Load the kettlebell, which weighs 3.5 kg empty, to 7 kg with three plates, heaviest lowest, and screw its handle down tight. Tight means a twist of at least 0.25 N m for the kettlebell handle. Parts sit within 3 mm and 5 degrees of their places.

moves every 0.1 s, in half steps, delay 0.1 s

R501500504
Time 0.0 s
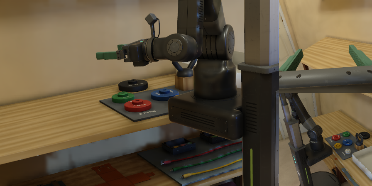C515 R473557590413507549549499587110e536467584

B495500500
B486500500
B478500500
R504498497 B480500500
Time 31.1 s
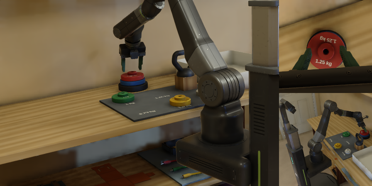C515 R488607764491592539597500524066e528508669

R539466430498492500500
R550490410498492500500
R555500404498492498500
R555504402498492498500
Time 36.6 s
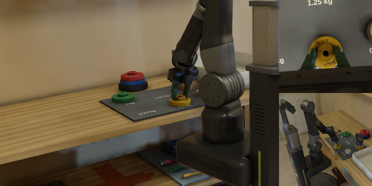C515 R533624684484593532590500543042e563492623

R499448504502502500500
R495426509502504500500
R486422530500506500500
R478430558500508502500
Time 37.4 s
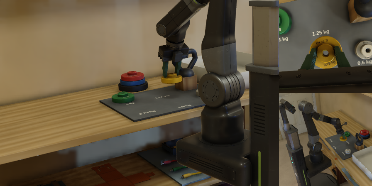C515 R525605703488594533594500535042e567492618

R463484596502508500500
R463486596502508502500
R463486596500506502500
R465484596500506500500
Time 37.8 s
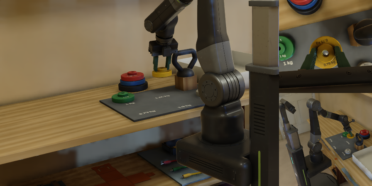C515 R518603724489593534595500530042e555493634

R462484594502508500500
R464484590502508500500
R469486581502506500500
R473486570502504502500
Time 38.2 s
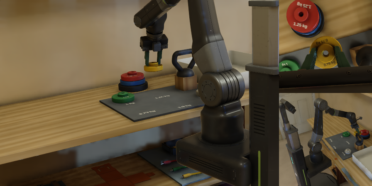C515 R509601746492594534597499525042e543498653

R480488549
R488490530502502500500
R496492513500502500500
R499492504
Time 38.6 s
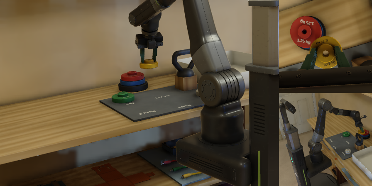C515 R506600754492593535597500523042e540500658

hold
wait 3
R501494496
R501494494
hold
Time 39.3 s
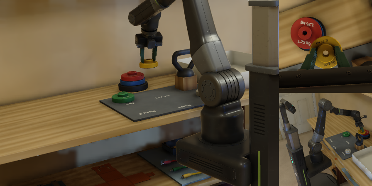C515 R506600754492593535597500523042e540500658

hold
R502494498
hold
R496494501
R487494506
R472496514
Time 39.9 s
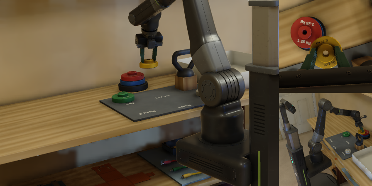C515 R506600754492593535597500523042e540500658

R457498524
R444498532
R433498540
R438506535
